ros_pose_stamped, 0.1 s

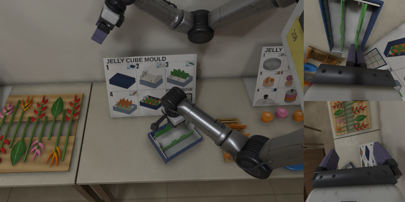R 672 -174 459, 57 24 -78, 17 -97 -17, 94. L 378 -26 130, -4 -3 -100, 64 -77 0, 2. Base. Camera 383 464 960, 10 -58 -81, -99 -14 -2
right_pose: {position: {x: 0.6723, y: -0.1744, z: 0.4591}, orientation: {x: -0.943, y: -0.057, z: -0.310, w: 0.108}}
right_gripper: {position: 0.0940}
left_pose: {position: {x: 0.3781, y: -0.0261, z: 0.1303}, orientation: {x: 0.941, y: 0.338, z: -0.023, w: 0.008}}
left_gripper: {position: 0.0025}
base: {forward: 0.0000, left: 0.0000, turn_left: 0.000}

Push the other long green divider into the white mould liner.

right_pose: {position: {x: 0.6723, y: -0.1744, z: 0.4592}, orientation: {x: -0.943, y: -0.057, z: -0.310, w: 0.108}}
left_pose: {position: {x: 0.3770, y: -0.0264, z: 0.1208}, orientation: {x: 0.940, y: 0.340, z: -0.023, w: 0.008}}
left_gripper: {position: 0.0001}
base: {forward: 0.0002, left: 0.0000, turn_left: 0.000}
